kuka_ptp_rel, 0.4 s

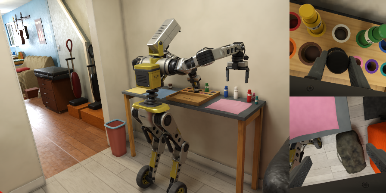R joints 59 124 -53 110 109 -93 -8, 207 -534 239, 0 0 -100, 0 -100 0, 110. L joints 98 -2 -111 92 -108 71 -81, 448 -77 80, 42 0 -91, -1 -100 0, 41. Torso joints 381. Base. Camera -1152 -1114 598, 65 70 -29, 71 -70 -9

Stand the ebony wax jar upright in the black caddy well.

L: PTP_REL {A1 -0.44, A2 -0.14, A3 -0.40, A4 -0.21, A5 -0.43, A6 -0.34, A7 0.21}
L: GRIP(37.0)
